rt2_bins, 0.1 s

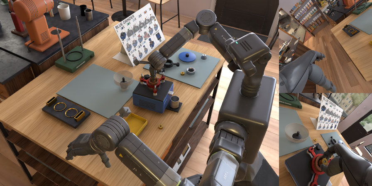R 492 -211 181, -1 0 -100, 43 -90 0, 17, tips 16 31 124, 23 63 125, 6 63 124, -10 40 61, -21 40 55. L 398 488 408, 0 0 -100, -100 0 0, 96, tips 15 12 123, 21 -106 124, 4 -106 125, -13 -107 122, -28 -104 102. Base. Camera 27 858 1142, 34 -65 -68, -90 -44 -2

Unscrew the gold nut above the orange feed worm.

0 128 128 128 128 128 170 249 128 128 128 128 128 128 128 128 128 128 128 127 128 128 128 128 128 128 128 128 128 0 128 128 128 128 128 128 128 128 128 128 128 128 128 128 128 128 128 128
